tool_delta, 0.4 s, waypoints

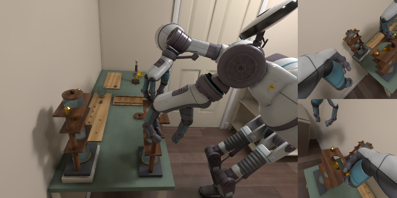R 53 362 677, -1 100 2, -79 0 -62, 11, tips 21 41 153, 34 69 154, 9 74 155. L 75 321 380, 0 100 -2, 98 0 -18, 25, tips 21 -35 153, 34 -81 155, 8 -81 154. Base. Camera 679, 4 49 87, 100 -8 0

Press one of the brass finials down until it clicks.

R499499493500500500510t500494500i500507500m500506500 Lt500501500i500500500m500500500 B500500500
